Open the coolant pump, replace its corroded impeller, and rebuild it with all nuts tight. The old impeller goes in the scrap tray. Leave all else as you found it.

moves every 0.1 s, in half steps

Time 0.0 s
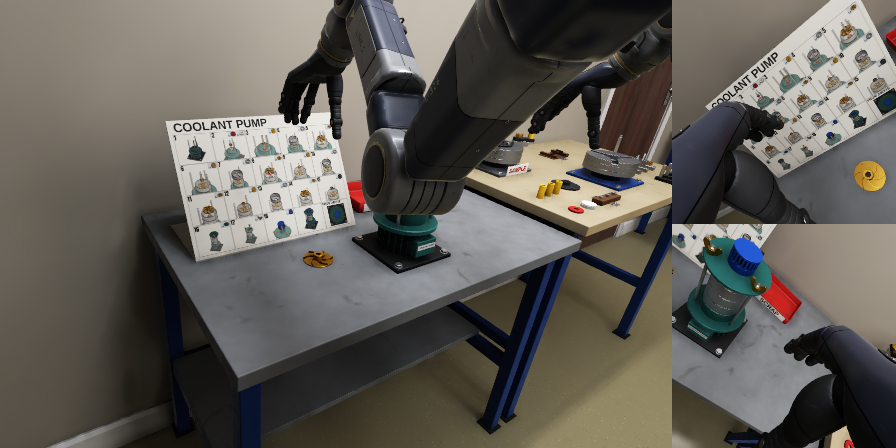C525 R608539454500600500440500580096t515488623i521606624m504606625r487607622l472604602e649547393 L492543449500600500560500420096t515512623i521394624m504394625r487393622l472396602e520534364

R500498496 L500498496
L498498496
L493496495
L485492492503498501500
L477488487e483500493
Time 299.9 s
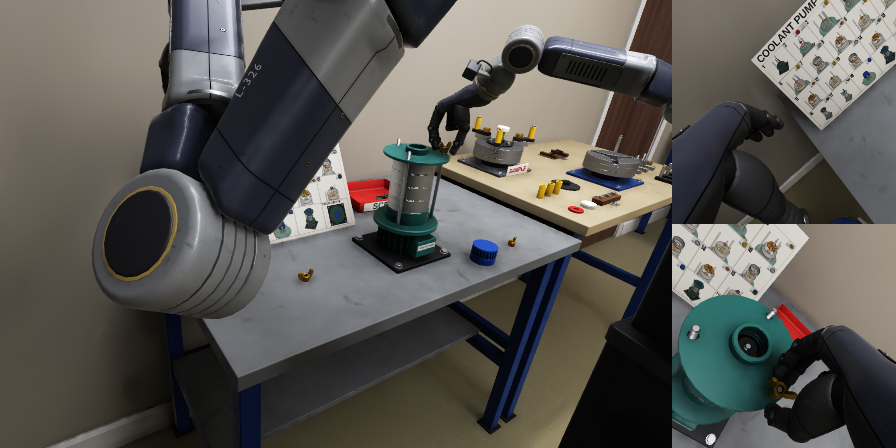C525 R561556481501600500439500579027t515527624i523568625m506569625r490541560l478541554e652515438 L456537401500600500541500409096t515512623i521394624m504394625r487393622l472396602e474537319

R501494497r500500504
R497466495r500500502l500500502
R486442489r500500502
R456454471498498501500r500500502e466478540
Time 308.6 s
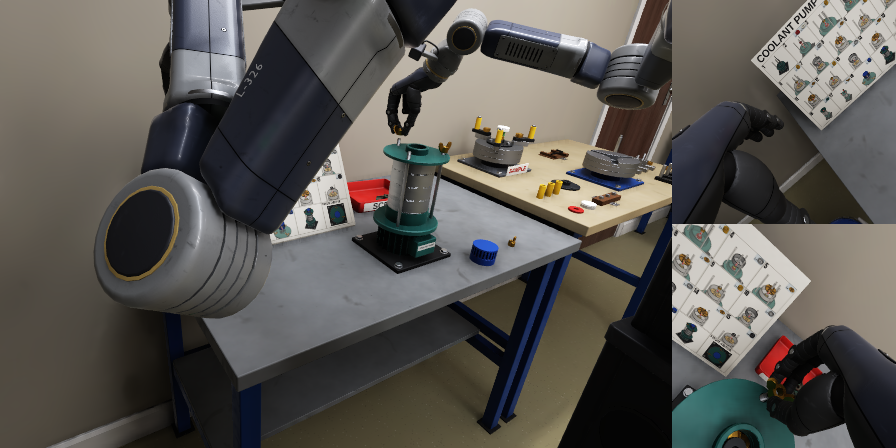C525 R537551493500600499437500578008t516534624i524558625m506557625r490542556l478542551e630511453 L456537401500600500541500409096t515512623i521394624m504394625r487393622l472396602e474537319

hold
hold
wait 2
Rt501516494i498491497r500501500
hold
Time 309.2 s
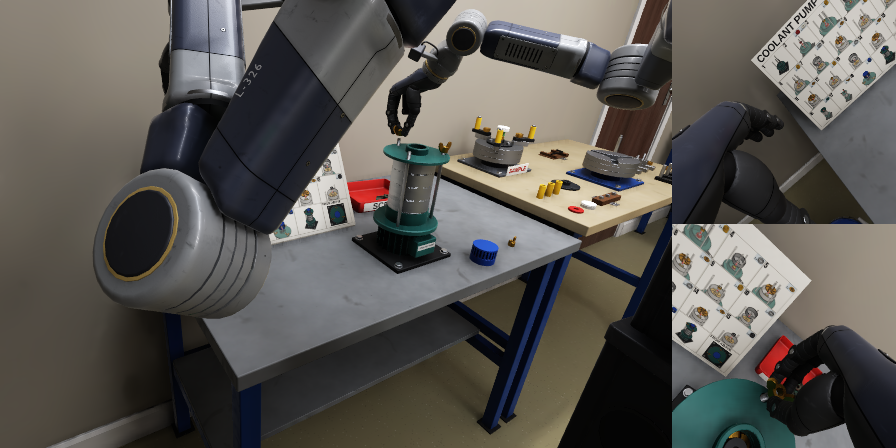C525 R537551493500600499437500578008t516534624i524558625m506557625r490542556l478542551e630511453 L456537401500600500541500409096t515512623i521394624m504394625r487393622l472396602e474537319

R501498497
hold
hold
R503500496
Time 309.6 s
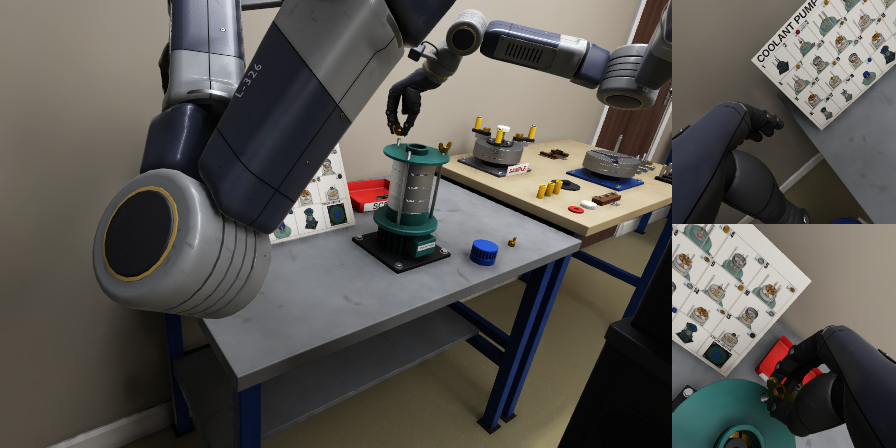C525 R537551493500600500437500578008t516534624i524558626m506557625r490543556l478542551e630511453 L456537401500600500541500409096t515512623i521394624m504394625r487393622l472396602e474537319

hold
R503502496
R503502496
R503508496
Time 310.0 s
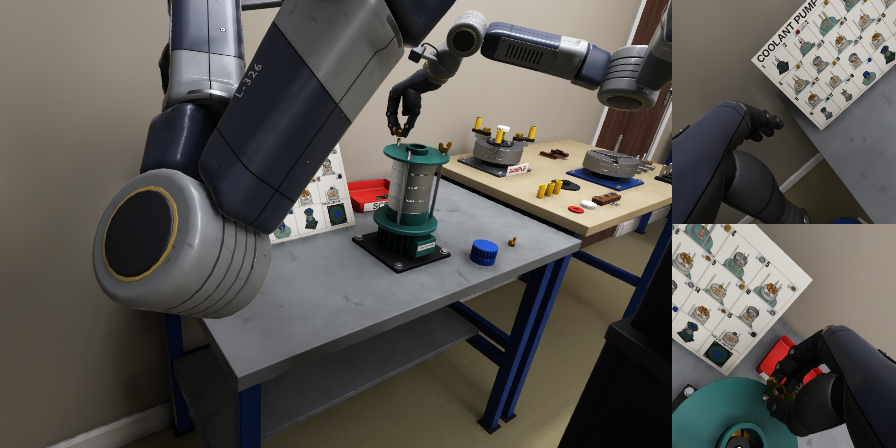C525 R537552493500600500437500578008t516534624i524558626m506557625r490543556l478542551e630512452 L456537401500600500541500409096t515512623i521394624m504394625r487393622l472396602e474537319

R501514497
R501518497
R501518497
hold
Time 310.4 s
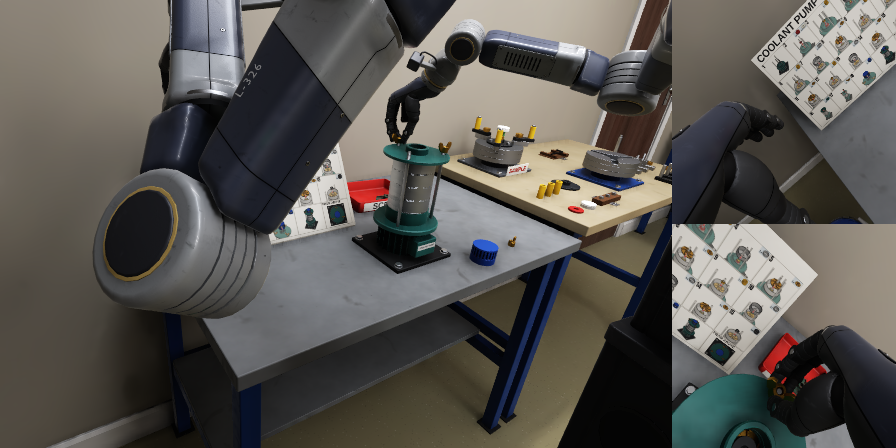C525 R537556493500600500437500578008t516534624i524558626m506557625r490543556l478542551e630514451 L456537401500600500541500409096t515512623i521394624m504394625r487393622l472396602e474537319

R503502496
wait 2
Rt500508498i499495499m500496499
Rt500499500i500499500m500499500
Rt500498500i500501500m500501500
Rt500497500i500502500m500503500
